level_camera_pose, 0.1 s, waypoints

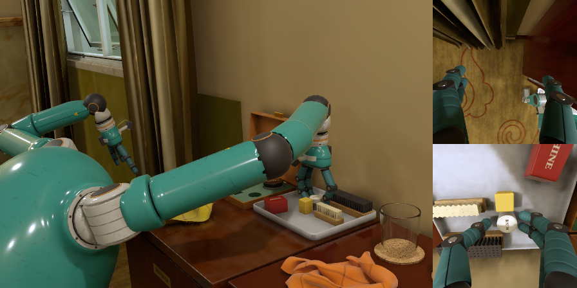R 226 485 1198, 0 100 0, -52 -1 86, 46, tips 0 -32 145, 12 32 147, -12 31 147. L -339 479 1594, 29 94 17, 51 0 -86, 126, tips 0 75 145, 12 -74 147, -12 -74 147. Base. Camera 520, -2 26 97, 100 7 0
R557621550500600500448499586046t500500500i500500500m500500500 L415620649529594517551500414126t500500500i500500500m500500500 B500500500

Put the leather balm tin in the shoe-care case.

R557621550500600501448499586036t500505500i500495500m500495500 L415620649528595517551500414126 B499500499
